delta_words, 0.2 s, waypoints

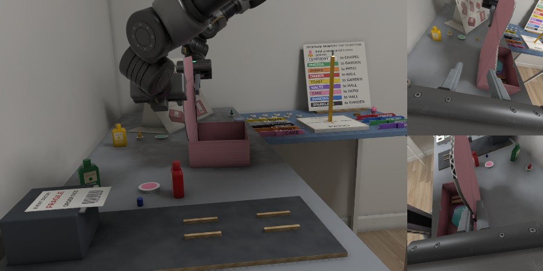R -35 123 1054, -2 57 -82, -100 1 4, 8. L -92 117 805, 4 42 91, 100 -1 -4, 50. Base. Camera 305, -1 25 97, 100 5 0

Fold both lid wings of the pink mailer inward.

R right 1 tipaway 0 close 8 L right 10 down 9 near 1 tipaway 0 B500500500
